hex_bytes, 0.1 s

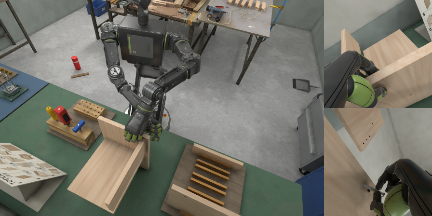R -26 713 411, -36 -50 -79, 91 2 -42, 0, tips 18 36 106, 19 54 108, 7 44 68, -10 42 60, -21 40 54. L -100 691 414, -18 98 1, 40 6 92, 11, tips 16 -32 123, 20 -58 125, 7 -59 124, -12 -59 121, -27 -58 109. Base. Camera 1778, 4 77 64, 100 -6 0

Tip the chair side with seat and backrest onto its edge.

7EA7FC7CD800800800FFF800800800800800800800800800800800800800800800800800800800800800FF3800800800800800800800800800800800800800800800800800800
